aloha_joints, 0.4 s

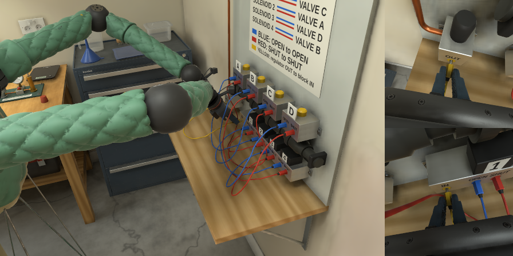R joints 97 11 -115 82 -124 59 -91, 963 105 67, 64 -1 -76, 0 -100 1, 13. L joints 103 42 -124 94 56 -44 75, 964 275 67, 63 1 -78, 2 -100 0, 13. Torso joints 645. Base. Camera 519 -927 757, 20 82 -54, 96 -29 -7
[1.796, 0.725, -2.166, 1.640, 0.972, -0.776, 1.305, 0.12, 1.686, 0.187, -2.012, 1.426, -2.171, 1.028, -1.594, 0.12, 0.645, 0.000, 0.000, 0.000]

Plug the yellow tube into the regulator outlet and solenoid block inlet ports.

[1.786, 0.710, -2.159, 1.601, 0.990, -0.763, 1.281, 0.00, 1.678, 0.177, -2.009, 1.384, -2.161, 1.010, -1.622, 0.00, 0.645, 0.000, 0.000, 0.000]
